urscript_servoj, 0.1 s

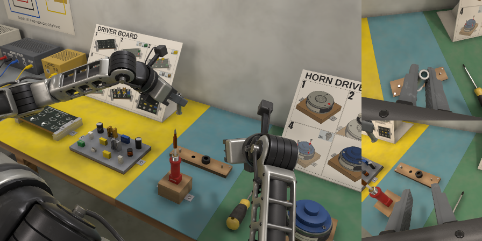R joints 29 47 -12 108 -104 67 -18, 529 -230 216, 60 58 -55, 69 -72 -1, 29. L joints 68 16 -59 90 -143 73 38, 602 -13 232, 69 -31 -65, -41 -91 0, 12. Torso joints 409. Base. Camera -53 -470 691, 69 48 -55, 57 -82 1
servoj([0.5093, 0.8265, -0.2009, 1.8784, -1.8186, 1.1725, -0.3176]) # right
rq_move(188) # right
servoj([1.1888, 0.2721, -1.0350, 1.5713, -2.5017, 1.2802, 0.6579]) # left
rq_move(227) # left
set_torso([0.409])
set_base([0.000, 0.000, 0.0000])

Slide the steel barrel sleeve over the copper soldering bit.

servoj([1.2421, 0.2532, -1.0148, 1.6556, -2.4504, 1.3806, 0.6759]) # left
rq_move(255) # left
set_base([0.000, 0.000, -0.0001])
